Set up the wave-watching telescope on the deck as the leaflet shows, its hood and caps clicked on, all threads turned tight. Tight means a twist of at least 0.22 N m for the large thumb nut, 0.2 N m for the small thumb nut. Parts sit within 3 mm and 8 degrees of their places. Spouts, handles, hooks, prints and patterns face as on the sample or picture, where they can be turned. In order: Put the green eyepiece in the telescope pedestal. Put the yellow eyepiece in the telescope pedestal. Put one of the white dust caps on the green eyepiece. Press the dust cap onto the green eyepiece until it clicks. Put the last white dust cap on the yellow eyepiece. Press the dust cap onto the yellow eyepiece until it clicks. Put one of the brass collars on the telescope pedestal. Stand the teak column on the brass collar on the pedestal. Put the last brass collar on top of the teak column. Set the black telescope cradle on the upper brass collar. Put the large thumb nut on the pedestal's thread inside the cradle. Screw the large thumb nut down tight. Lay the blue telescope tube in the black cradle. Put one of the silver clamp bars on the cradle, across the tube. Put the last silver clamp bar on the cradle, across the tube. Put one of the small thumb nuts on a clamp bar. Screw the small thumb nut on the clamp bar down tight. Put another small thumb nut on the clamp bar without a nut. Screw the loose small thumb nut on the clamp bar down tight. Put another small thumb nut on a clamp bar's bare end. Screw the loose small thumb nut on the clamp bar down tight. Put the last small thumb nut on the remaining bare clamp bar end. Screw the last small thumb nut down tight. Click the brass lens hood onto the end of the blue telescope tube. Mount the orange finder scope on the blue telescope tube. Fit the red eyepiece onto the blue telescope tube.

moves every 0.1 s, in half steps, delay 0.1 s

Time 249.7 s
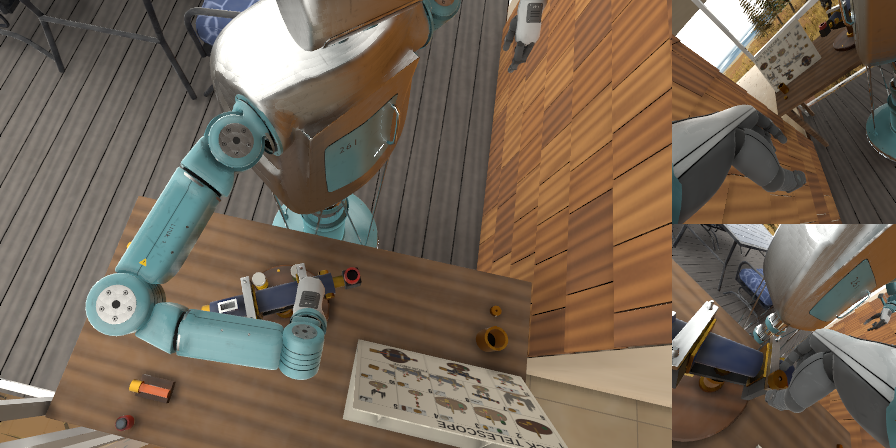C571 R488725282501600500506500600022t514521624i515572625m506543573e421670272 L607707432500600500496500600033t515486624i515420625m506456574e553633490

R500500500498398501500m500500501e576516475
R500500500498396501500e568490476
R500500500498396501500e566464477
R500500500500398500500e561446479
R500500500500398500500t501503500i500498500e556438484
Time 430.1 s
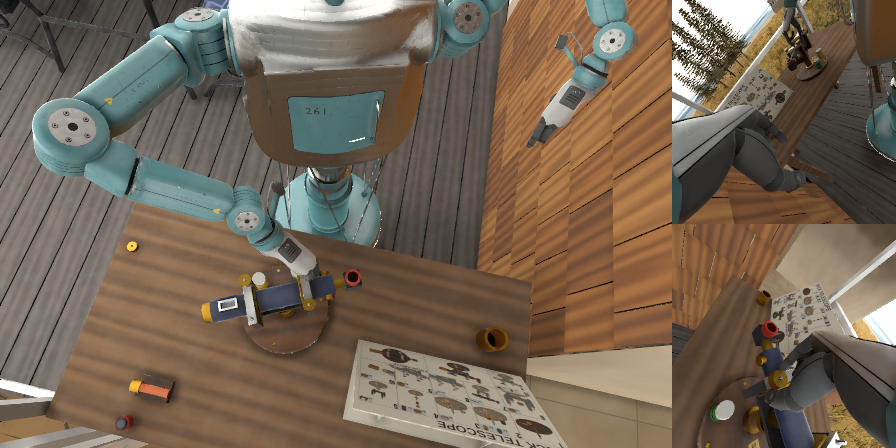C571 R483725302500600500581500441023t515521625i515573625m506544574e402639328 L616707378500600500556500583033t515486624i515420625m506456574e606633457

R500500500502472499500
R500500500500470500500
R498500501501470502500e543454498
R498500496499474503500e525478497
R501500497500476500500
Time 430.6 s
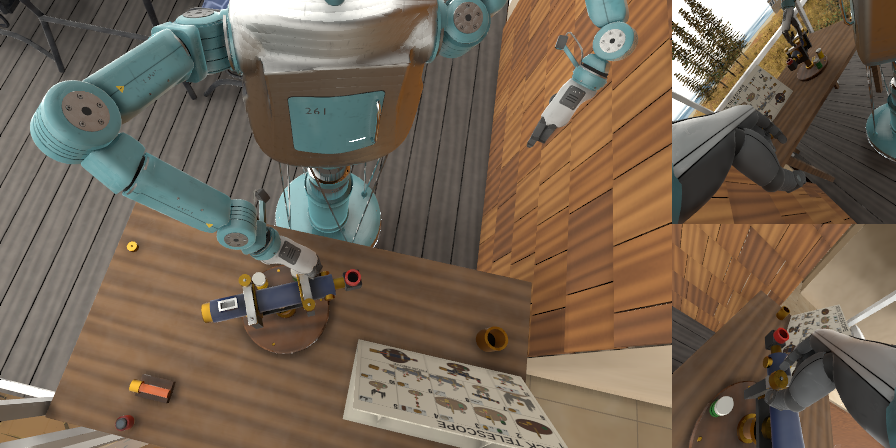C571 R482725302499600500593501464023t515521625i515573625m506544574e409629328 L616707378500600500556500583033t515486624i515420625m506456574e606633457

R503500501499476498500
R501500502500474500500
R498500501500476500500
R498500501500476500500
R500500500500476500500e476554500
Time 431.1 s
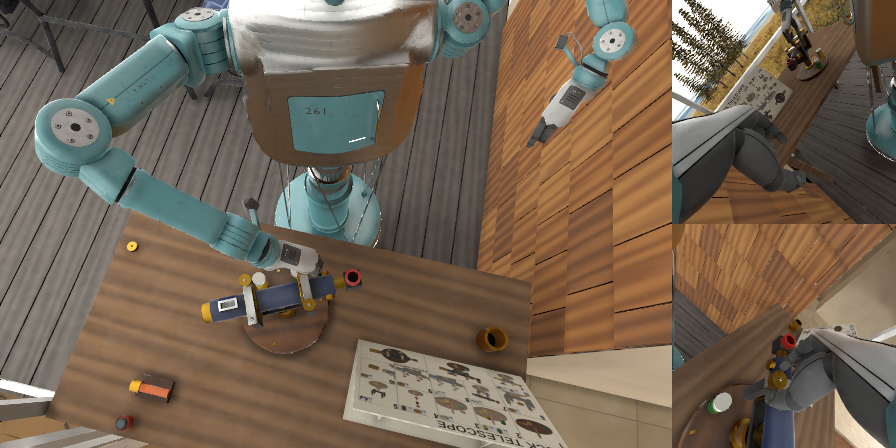C571 R483725302500600500599500484022t515521625i515573625m506544574e403639327 L616707378500600500556500583033t515486624i515420625m506456574e607633457

R500500500500476500500
R499502498500476500500
R500502500500454500500e499554494
R500500500500422500500t500502500
R500500500500402500500t500506500i500495501
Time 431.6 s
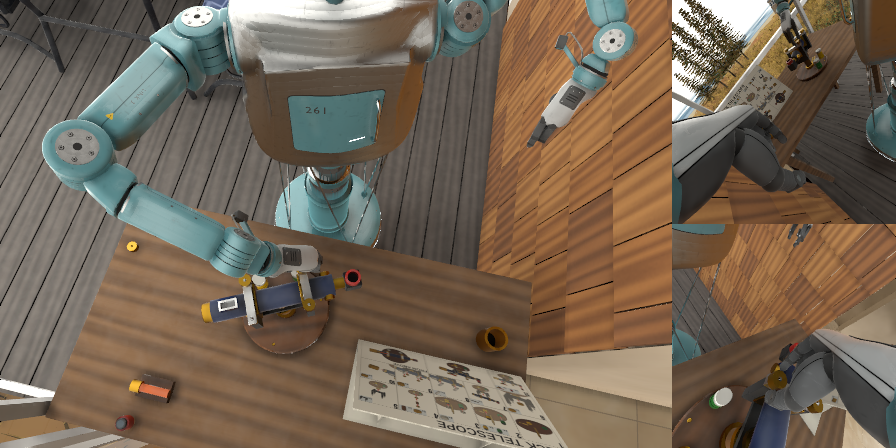C571 R483725302500600500599500516022t515521625i515573625m506544574e400651327 L616707378500600500556500583033t515486624i515420625m506456574e607633457

R502500499500396500500i500490501e573532463
R501500502500406500500t500505500i500493500
R501500502500424500500t500505500i500494500
R498500501501468502500t500502499i500495499
R498500501501520502500t501508497i501489497m500500498e488492503
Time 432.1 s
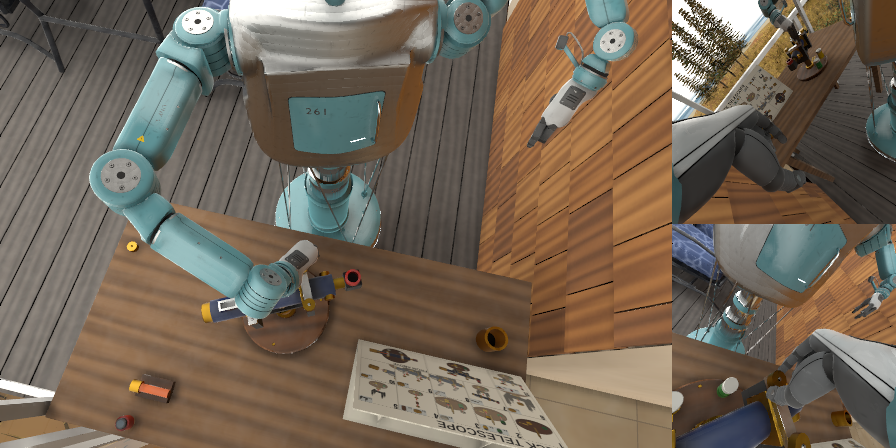C571 R483725302501600500562500578013t515526625i515566626m506544574e414661320 L616707378500600500556500583033t515486624i515420625m506456574e606633457

R498500501498566501500t501515496i502484495m500500497
R497500499498592501500t502518495i503482494m500500497
R497500499500602500500m500500497e430472534
R499500498500600500500m500500497
R497500499499590498500m500500497e465446525
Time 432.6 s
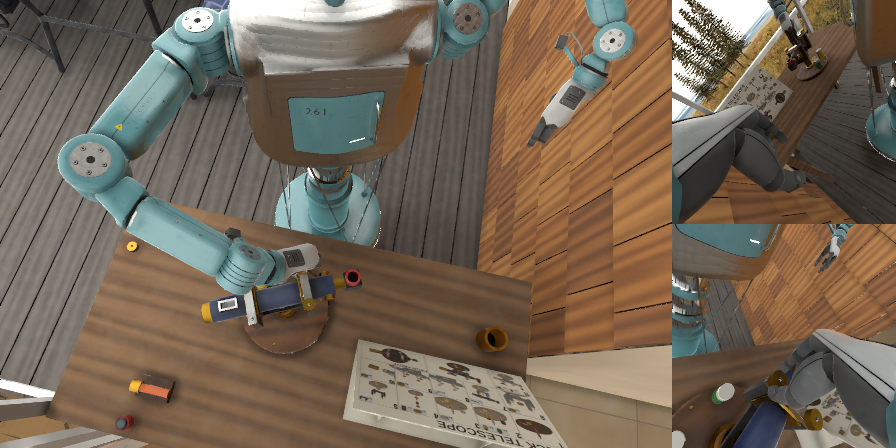C571 R483725302499600500596501528011t514528624i515564626m506544571e403657324 L616707378500600500556500583033t515486624i515420625m506456574e606633457

R498500501499570498500m500500497e485436515
R498500501499556498500
R498500501500550500500m500500497
R499500503500548500500e508464503
R498500505502552499500m500500497e485512507
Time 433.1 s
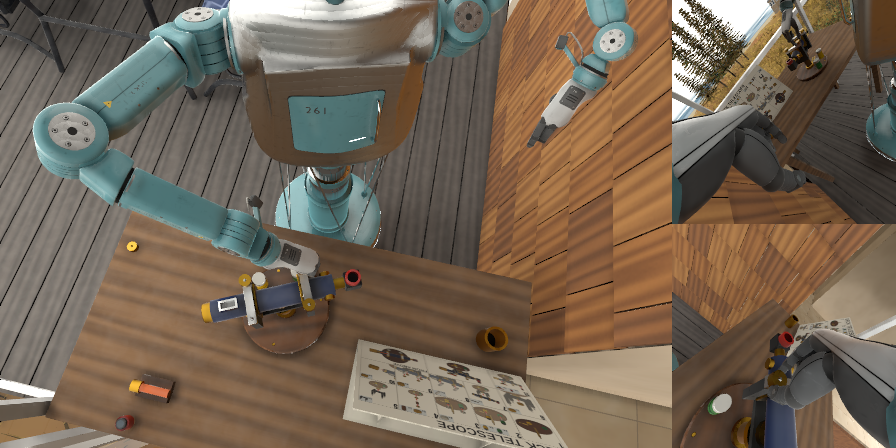C571 R483725302499600500596500472011t514528624i515564626m506544566e401642328 L616707378500600500556500583033t515486624i515420625m506456574e607633457

R499500503502560499500e468560508 Le498506501
R498500501500566500500e469578505
R498500501498576501500t504516496m500501498 Le500498500
R498500501498592501500
R500500500500606500500
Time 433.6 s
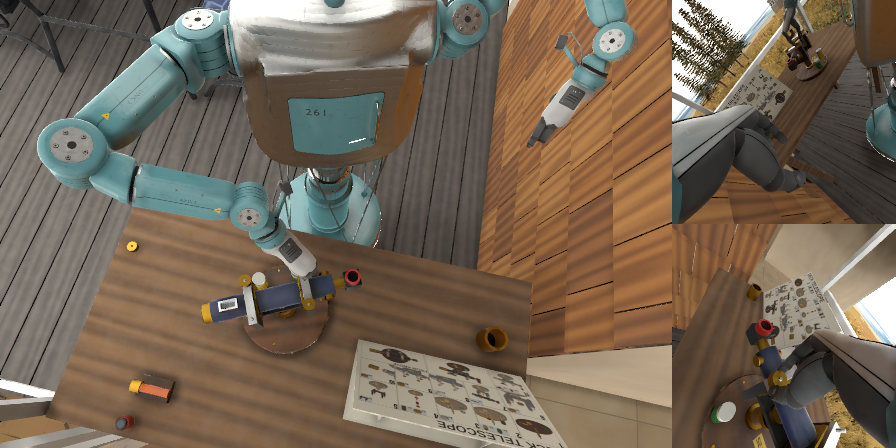C571 R483725302499600500565501424011t514528624i515564626m506545563e397653328 L616707378500600500556500583033t515486624i515420625m506456574e606634457

R499500503499610498500
R499500503498600501500t502508498i501491498
R499500503498584501500t501500500i499500500e574520469
R499500503498548501500t502499500i500501500
R499500503501504502500t502499500i500501500
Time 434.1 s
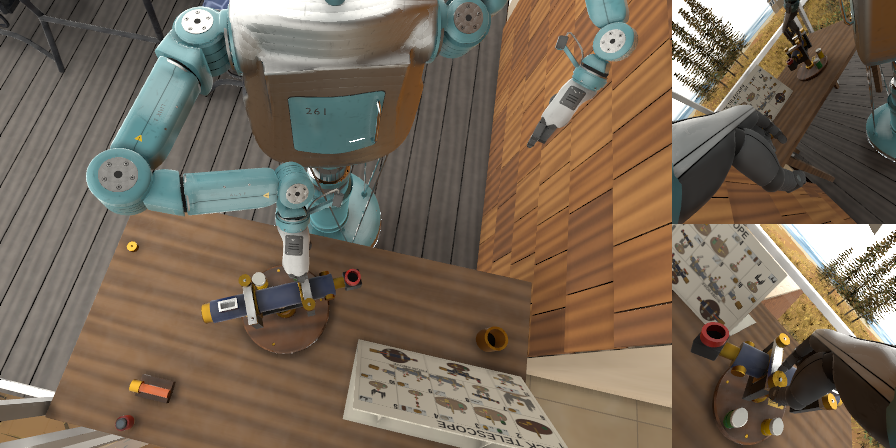C571 R483725302501600500488500401013t513527624i515565626m506545562e413660320 L616707378500600500556500583033t515486624i515420625m506456574e607633457

R500500500501460502500t501498500i501501500
R500500500500420500500t500497500i500502500e432480529
R498502501500398500500t500493500i500508499m500499505
R499502503502390499500t501495500i500508499m500498507
R500502500502396499500t501497500i500508499m500499508e441468535
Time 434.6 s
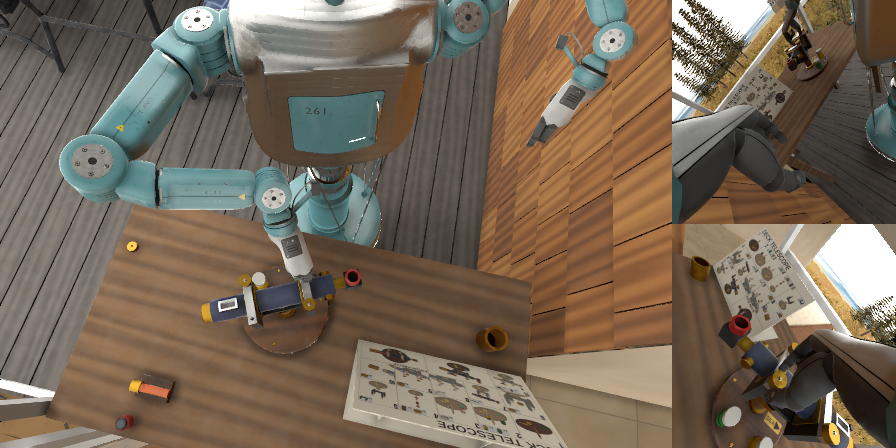C571 R483725302499600500542500409020t514522624i515570625m506544565e404657324 L616707378500600500556500583033t515486624i515420625m506456574e606633457

R500500500500408500500m500500506
R500498500500418500500i500501500m500500505e499446507
R500498500502428499500i500498500m500500503
R501498497499436498500i500497500
R501500497499442498500e500514496
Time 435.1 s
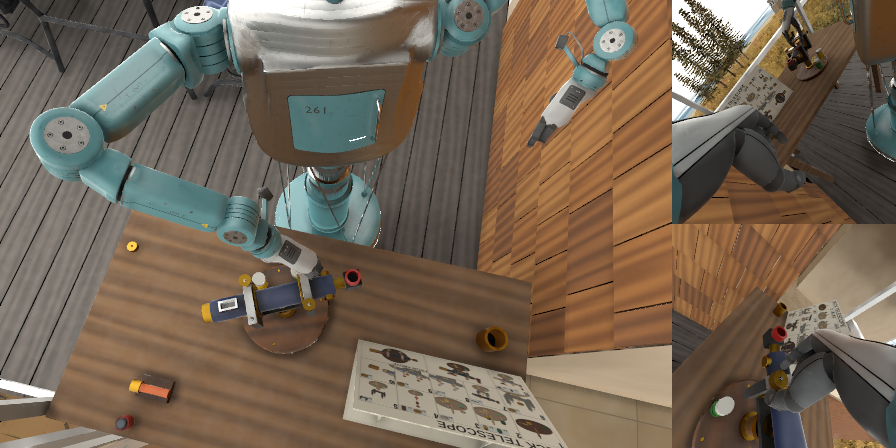C571 R482725302499600500593501462024t515520624i515575625m506543574e397646329 L616707378500600500556500583033t515486624i515420625m506456574e607632457

R501500497500442500500e490556498 Le496504502
R500500500500432500500e494586496
R501498502500416500500e518580486
R499502503502404499500
R503500501502394499500
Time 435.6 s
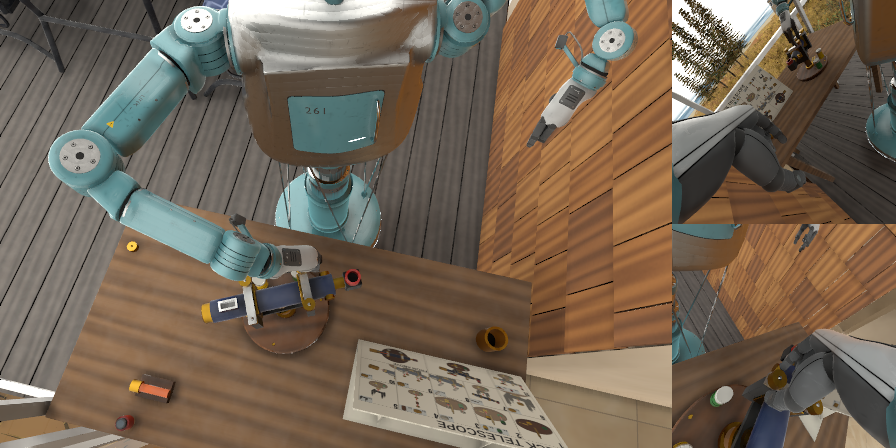C571 R482726302499600500597501523023t515520624i515573625m506543574e398659327 L616707378500600500556500583033t515486624i515420625m506456574e607633457

R502498499500398500500e575516466
R501500502500414500500
R501500502498442501500
R500502500500472500500
hold
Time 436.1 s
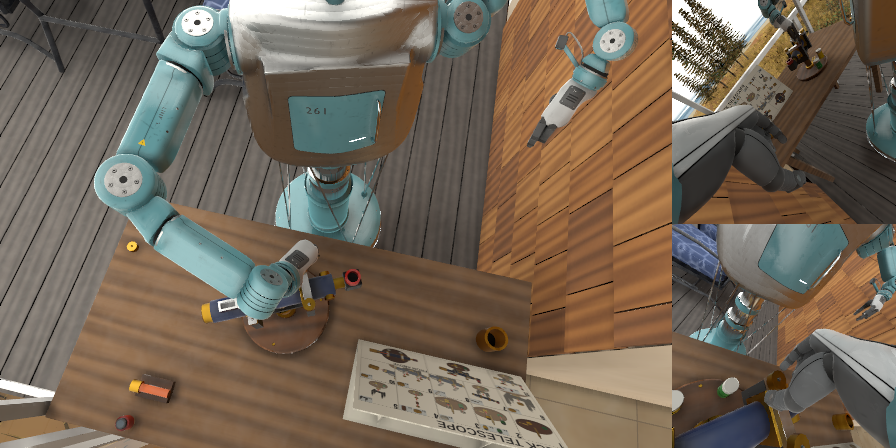C571 R483725302500600500559500581023t515520624i515573625m506543574e414665320 L616707378500600500556500583033t515486624i515420625m506456574e607633457

hold
hold
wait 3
Rt500504500i500497500
R500502500
R500504500t500504500i500497500
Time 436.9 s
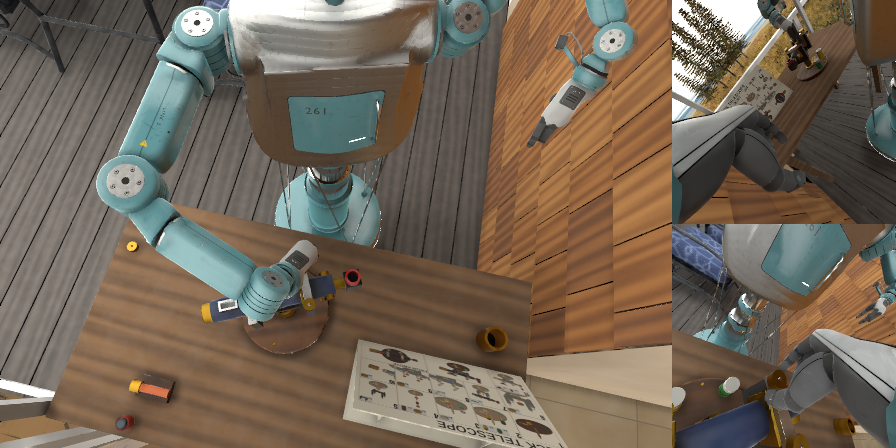C571 R483725302500600500558500582021t515522624i515572625m506543574e415665320 L616707378500600500556500583033t515486624i515420625m506456574e607633457

Rt500504500i500497500
Rt500504500
R501500502498502501500t500504500i500497500
R501500502498504501500t500504500i500497500
R500500500500510500500t500499500
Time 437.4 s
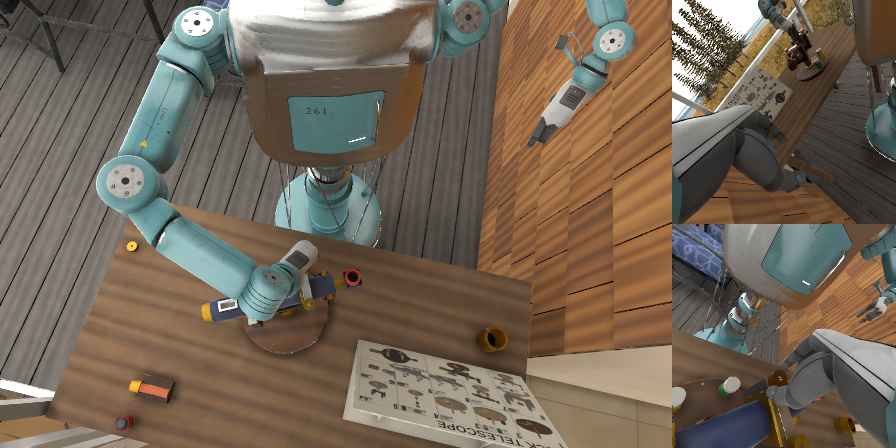C571 R483726302500600500558500581014t515527625i516568625m506543574e415665320 L616707378500600500556500583033t515486624i515420625m506456574e607633457

R500500500502518499500i500497501
R500500500500526500500
R500500500500530500500i500496500e474492510
R500500500500532500500i500494500
R500500500500534500500t500507499i500492498
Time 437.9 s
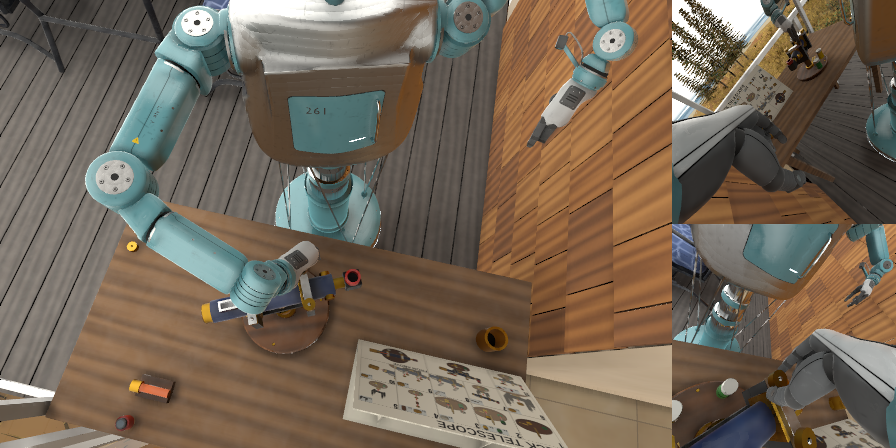C571 R483726302500600500573500568014t515525625i516565626m506543574e411665321 L616707378500600500556500583033t515486624i515420625m506456574e607633457

R499500498500534500500t502522494i503479493m500500498
R499500498500534500500t504535486i506468484m500500497
R499500498499534498500t505538483i507464481m500500497
R499498498499534498500t506538483i507463480m500500497e474488511
R499498498500534500500m500500497
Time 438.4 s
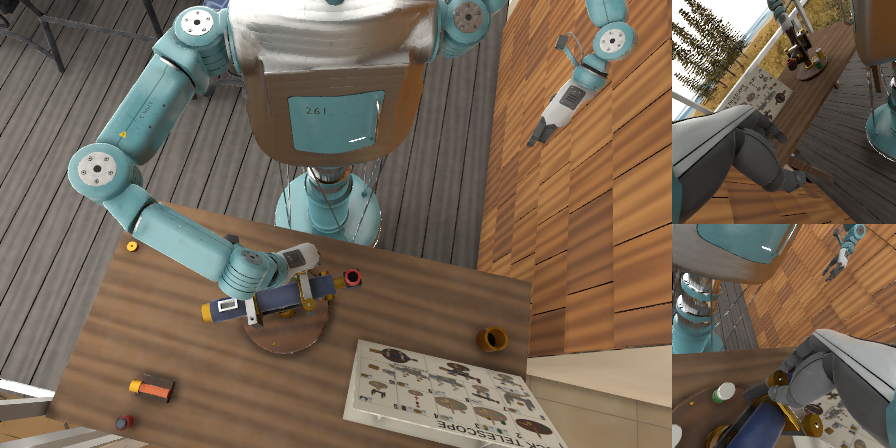C571 R483726302500600500590500543010t513528624i516563626m506543571e404664324 L616707378500600500556500583033t515486624i515420625m506456574e607633457

R499498498500534500500m500500497
R499498498500534500500i507464481m500500497
R499498498500534500500
R499498498500534500500t509538483m500500497
R499498498500534500500
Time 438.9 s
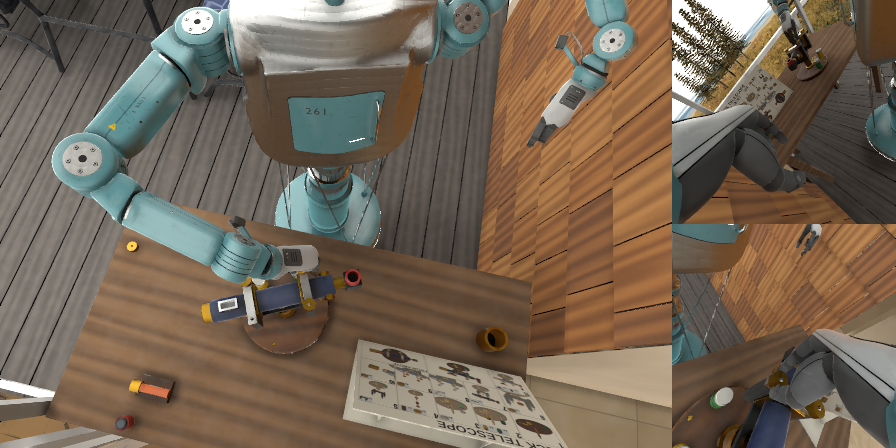C571 R483726302500600500598500517010t512529624i516563626m507544567e399661327 L616707378500600500556500583033t515486624i515420625m506456574e606633457

R499498498498534501500e488478508
R499500498498534501500t510538483m500501498
R498500496498534501500
R498498496500530500500
R498500496500522500500t512538483m500501499
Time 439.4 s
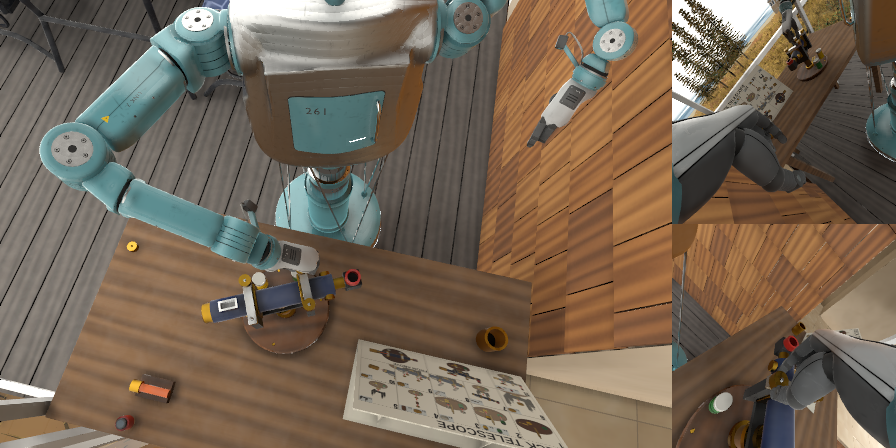C571 R483726302500600500599500485010t510529624i516562625m507545563e396657329 L616707378500600500556500583033t515486624i515420625m506456574e606633457

R498500496500516500500e498488501
R498498496498514501500t514538482 Le500498500
R498498496498512501500
R498500496500512500500
R497500499500512500500
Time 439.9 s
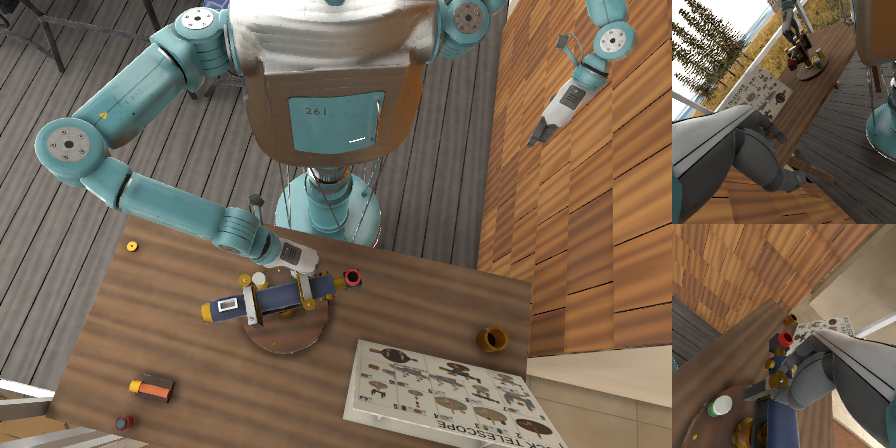C571 R483726302500600500596499473011t510529624i516562626m507545563e395654329 L616707378500600500556500583033t515486624i515420625m506456574e606633457

R499500503501512502500
R500500504501512502500
R500500504501512502500t513537483
R500500504501512502500
R500500504501512502500
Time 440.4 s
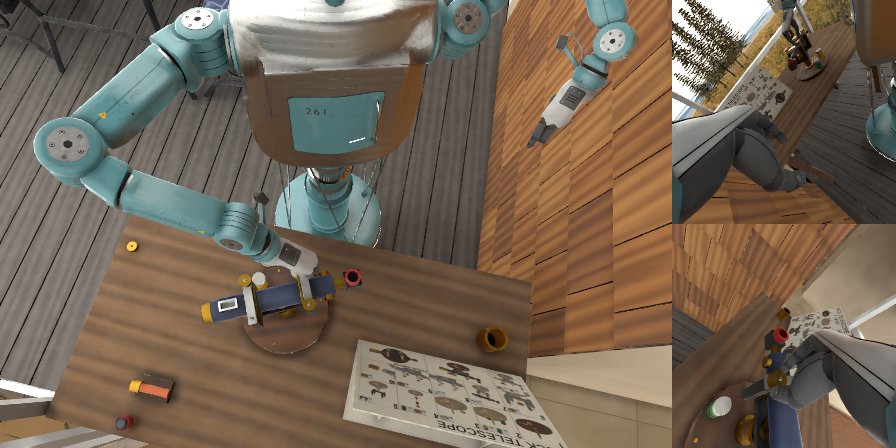C571 R483726302500600500593500464010t511529624i515562625m507545563e395654330 L616707378500600500556500583033t515486624i515420625m506456574e606633457

R500500504500510500500
hold
Rt515538482i508465482
hold
hold
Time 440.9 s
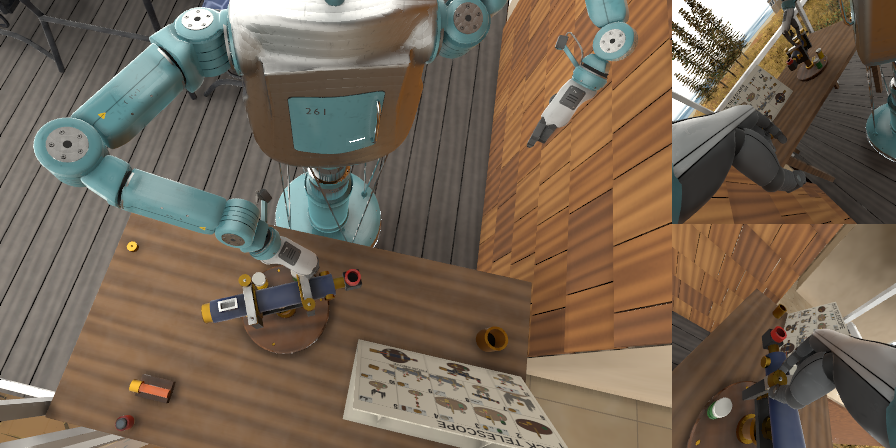C571 R483726302501600499591499459010t513529624i515562625m507545563e394654330 L616707378500600500556500583033t515486624i515420625m506456574e606633457

R499498503t506522492i503479492
Rt499502500i500498500
Rt499499500i500501500
Rt500499500i500501500
Rt500499499i500501499
Rt500498499i500501499
Rt501493500i500507500m500500502
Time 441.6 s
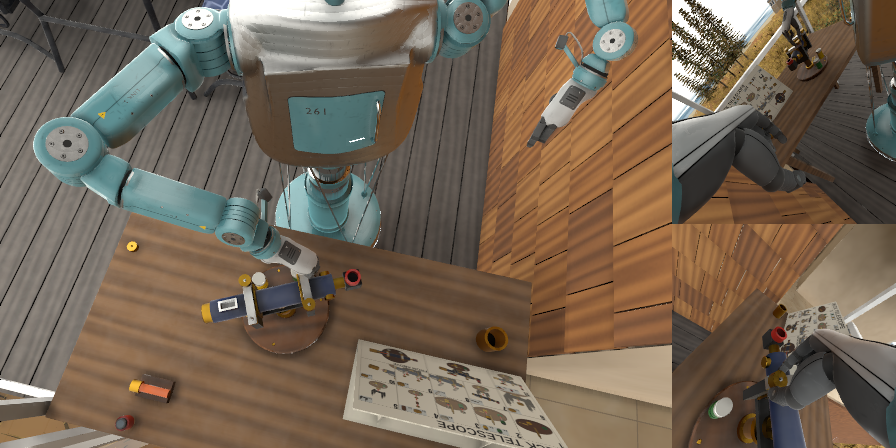C571 R483726302500600500591500458014t513527624i515566626m507545563e394654330 L616707378500600500556500583033t515486624i515420625m506456574e606633457

Ri500509500m500498507
Rt501496501i500506500m500498507
Ri500502500m500499508
Rt501500500i500499500
Rm500500504
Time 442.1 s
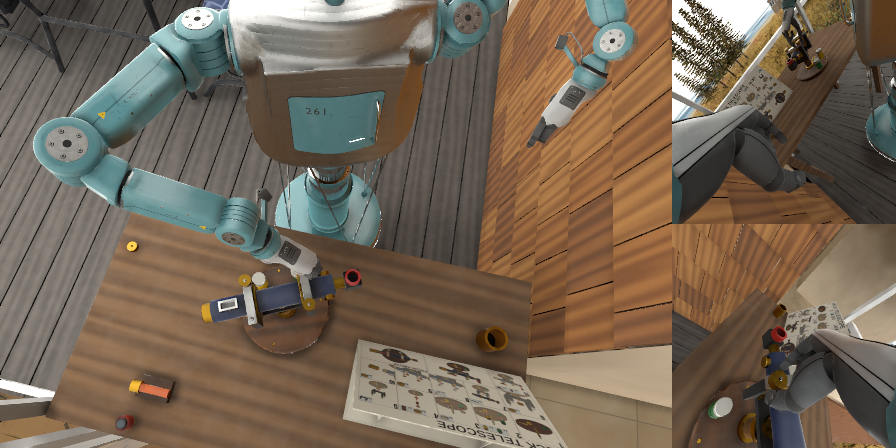C571 R483726302500600500591500458024t514520625i515574625m507543570e394654330 L616707378500600500556500583033t515486624i515420625m506456574e606633457

hold
R500498500500492500500
R500498500501478502500
R501498497501460502500
R501498497500444500500
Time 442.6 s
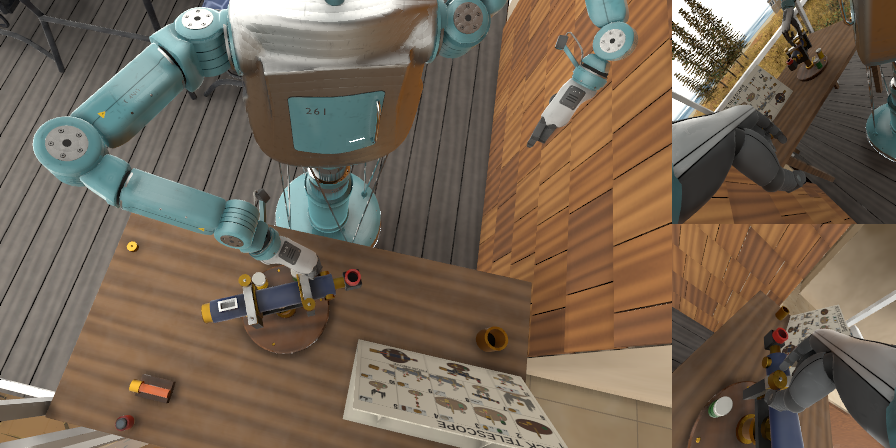C571 R483725302500600500594500465023t515520624i515573626m507543574e395654330 L616707378500600500556500583033t515486624i515420625m506456574e606633457

R501498497500436500500e511538491
R500500500500424500500
R501502502502412499500
R501500502501404497500
R501500502500402500500e569518467
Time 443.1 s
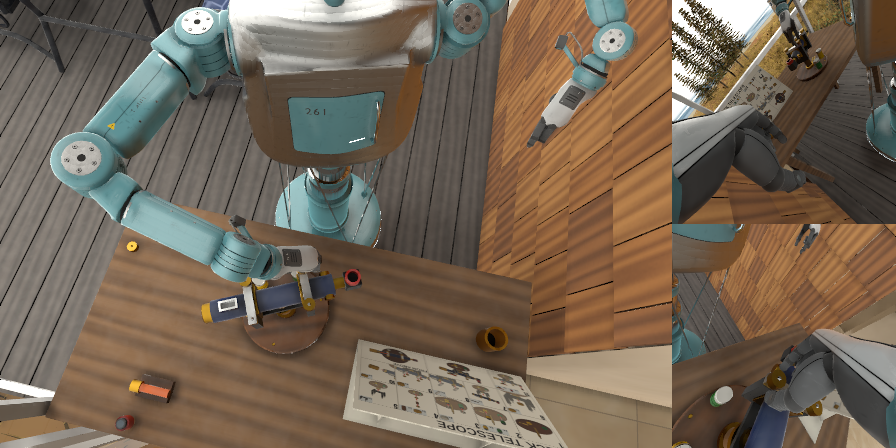C571 R483725302499600500597501524023t515520624i515573626m507543574e400661326 L616707378500600500556500583033t515486624i515420625m506456574e606633457

R500498500500412500500
R502498499500426500500
R500502500500452500500
hold
hold
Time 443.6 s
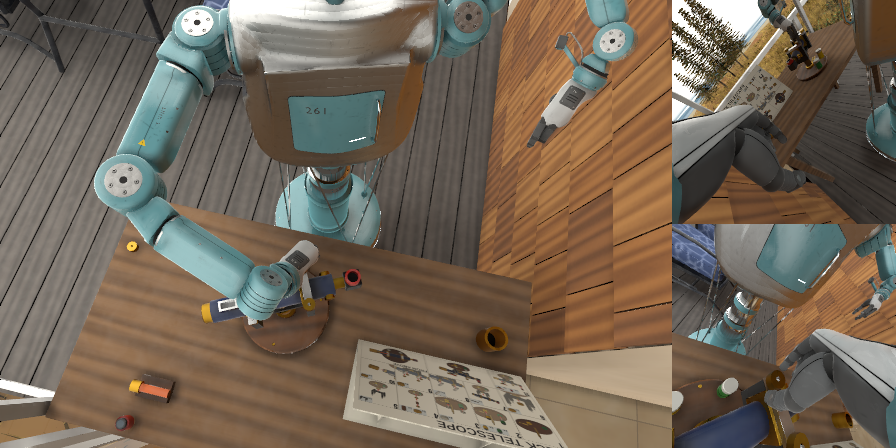C571 R483725302500600501559499581023t515520624i515573626m507543574e415665320 L616707378500600500556500583033t515486624i515420625m506456574e607633457

hold
hold
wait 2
Rt500501500i500498500
Rt500505500i500494500
R502502499
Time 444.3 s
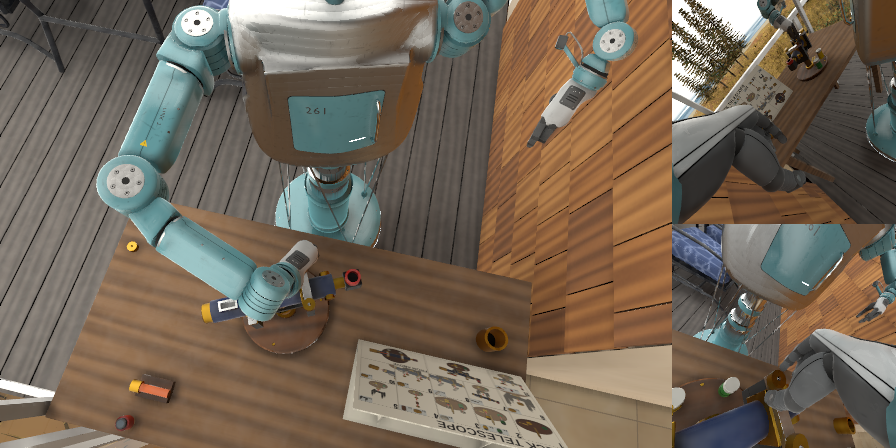C571 R483725302500600500558500581023t515520624i515573626m507543574e416665320 L616707378500600500556500583033t515486624i515420625m506456574e607633457

R502504499t500504500i500494500
Rt500504500i500494500
Rt500504500i500494500
R500500500500502500500t500504500i500499500
R500500500500506500500t500502500i501495499
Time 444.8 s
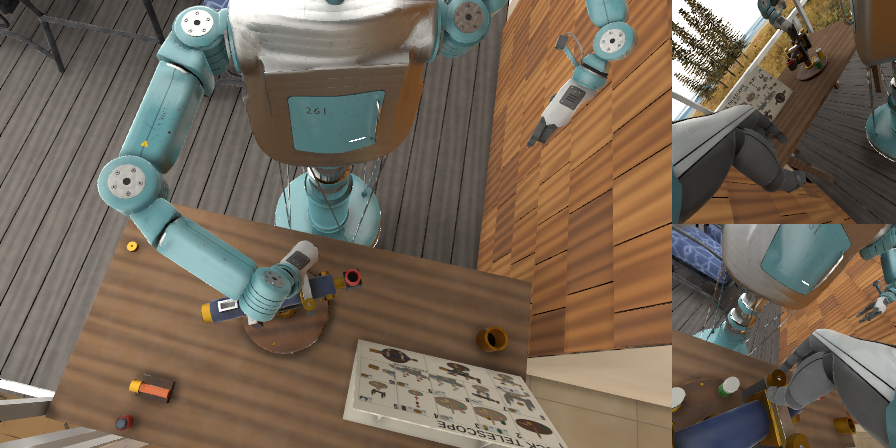C571 R483726302500600500558500581013t515526624i515565626m507543574e416665320 L616707378500600500556500583033t515486624i515420625m506456574e607633457

R500500500500512500500t501517495i503481493m500500498
R498500501500520500500t503530488i506468486m500500497e482492504
R497500499500528500500t504537483i507464481m500500497
R498498501500532500500t506536484m500500497
R498498501500534500500i507464481m500500497
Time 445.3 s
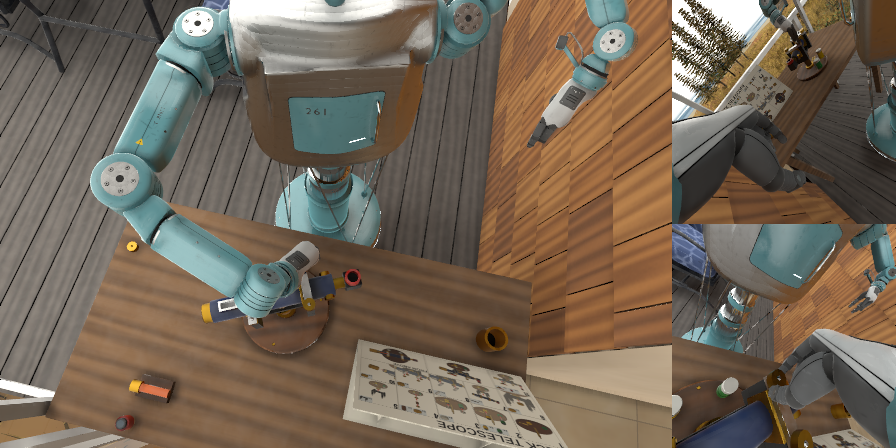C571 R483726302500600500569500573009t513529624i515563625m507543572e412665321 L616707378500600500556500583033t515486624i515420625m506456574e606633457

R498498501500534500500t509535484m500500497
R498498501500534500500m500500497
R500498500500534500500
R500498500500534500500t514535484m500500497
R499498498498528501500e477490512
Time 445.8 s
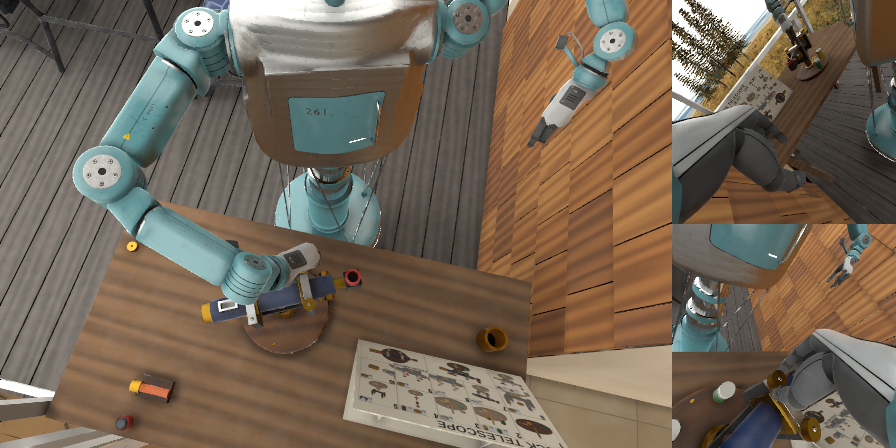C571 R483726302500600501587500550008t507530623i517562625m507544567e405664324 L616707378500600500556500583033t515486624i515420625m506456574e606633457

R499498498498520501500t517536484i506465482m500500497
R497498499500514500500
R497498499500514500500
R500500500500498500500t519536483i506466482m500501499
hold
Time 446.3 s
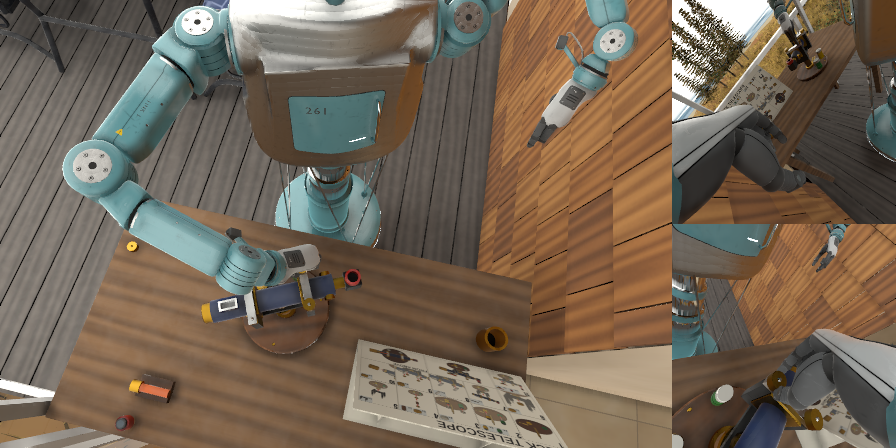C571 R483726302500600501594500534008t506530623i516561625m507544564e402663325 L616707378500600500556500583033t515486624i515420625m506456574e607633457

Rt520537483i506466483
hold
hold
R498500501498512501500t520537482i506467483
R498500501500522500500
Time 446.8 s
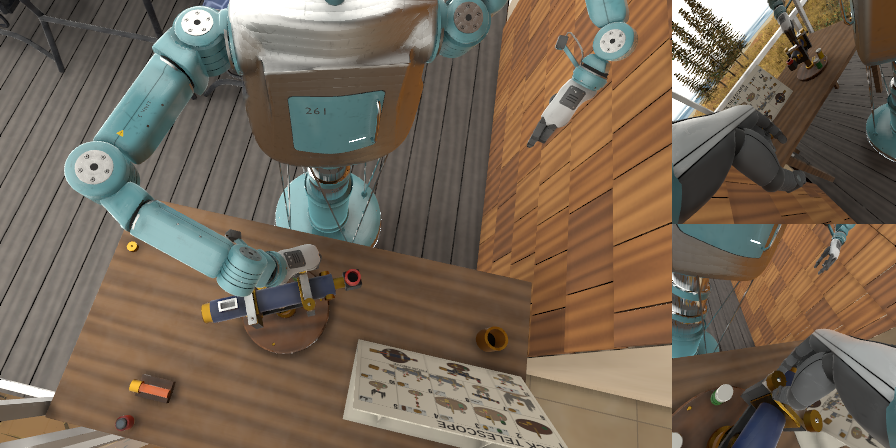C571 R483726302500600501593500537009t507529623i517561625m507545563e403663325 L616707378500600500556500583033t515486624i515420625m506456574e607633457

R499500503500518500500t521538482
Rt517536483i507468484
hold
Rt505530485i507469482
R497500523
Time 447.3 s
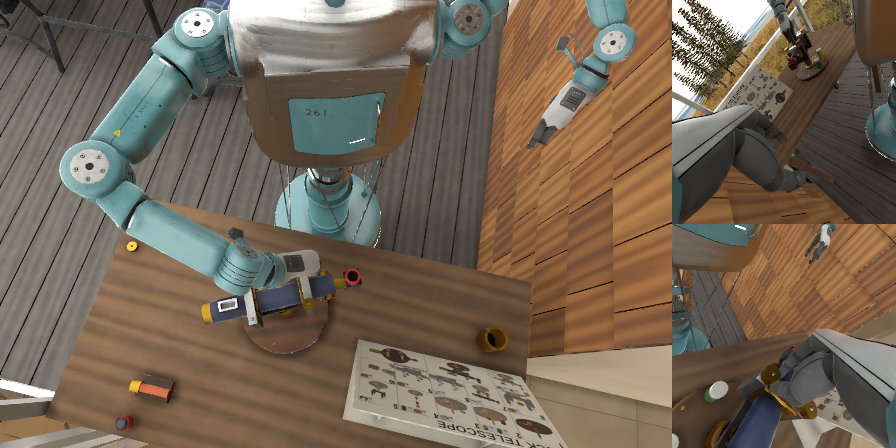C571 R484726299501600499596500528001t515535623i516558624m507544563e401663326 L616707377500600500556500583033t515486624i515420625m506456574e607633457

Rt503515494i503484493
R492502521t505491504i499502501
Rt503483507i499505502
Rt504482506i499505501
R487502510t507482506i500503500
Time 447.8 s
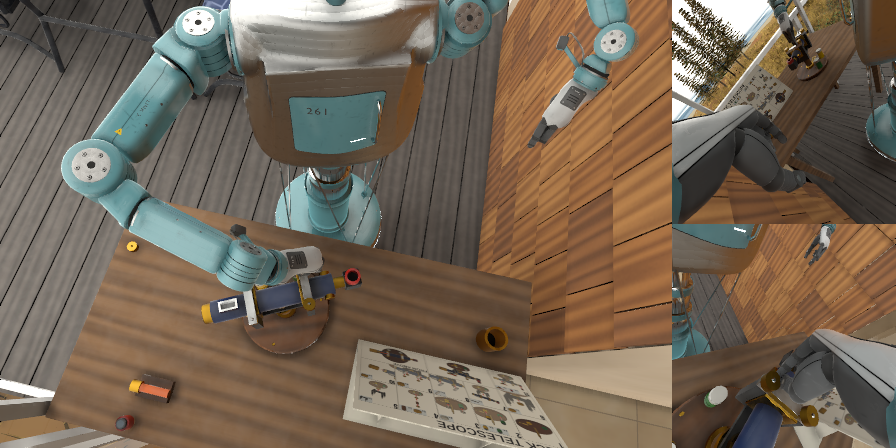C571 R485725301501600499596500528000t508549617i516558625m507545563e401663326 L616707378500600500556500583033t515486624i515420625m506456574e607633457

Rt507481506i500503500
R486496508t508471507i500510500m500500502
R486486508t509463507i499512501m500499507
R486482508t512461507i499510501m499500506
R486482504t516463504i500506500m499500506
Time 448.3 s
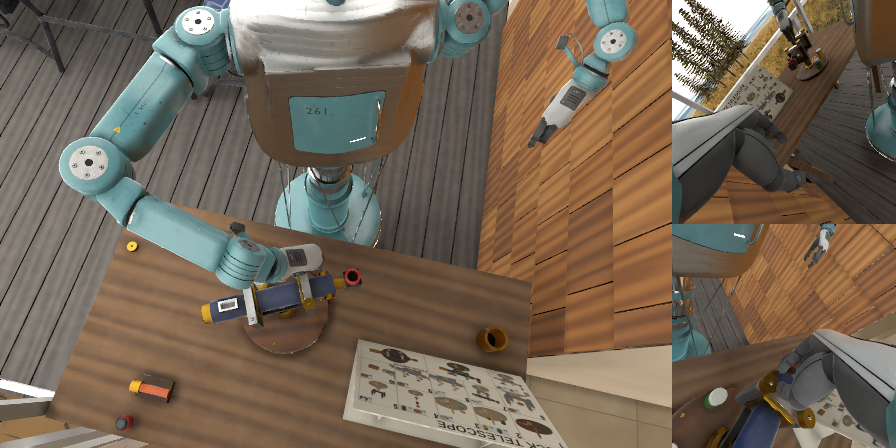C571 R485723301501600500596500528003t507538619i516567625m507544566e401662326 L616707378500600500556500583033t515486624i515420625m506456574e607633457

R497484499t505492501i500503500m500500505
Rt498509500m500500502
Rt495514500m500500502
R500498500t496510500m500500502
hold
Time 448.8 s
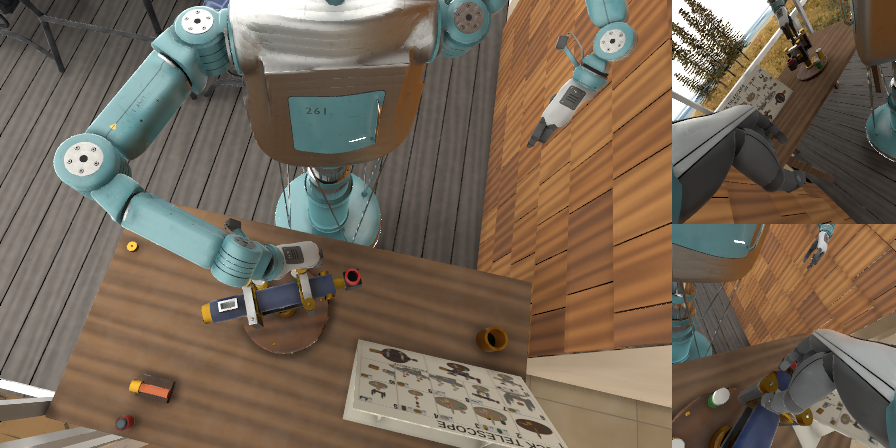C571 R483720302500600500596500528027t516517625i515574625m506544573e400660326 L616707378500600500556500583033t515486624i515420625m506456574e607633457

hold
hold
hold
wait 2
Re499526503
Re498550505
